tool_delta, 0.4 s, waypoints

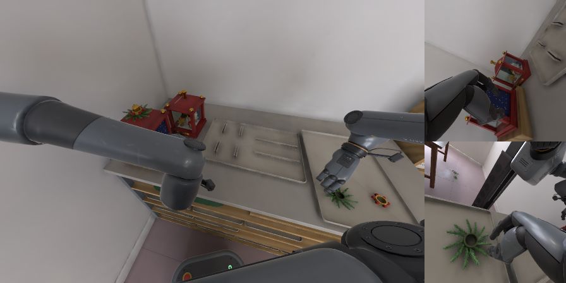R 420 486 241, -3 100 -4, -78 -5 -63, 6, tips 17 31 124, 25 62 125, 6 44 75, -13 40 67. L -133 376 313, -47 76 44, -7 46 -88, 17, tips 17 -23 124, 25 -69 125, 6 -44 75, -13 -40 67. Base. Camera 521, 0 72 69, 100 0 0

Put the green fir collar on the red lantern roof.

R500500505500500500501t500502500i500498500m500500500r500500500 L500500500500500500499t500499499i500500500m500500500r500501500 B500500500
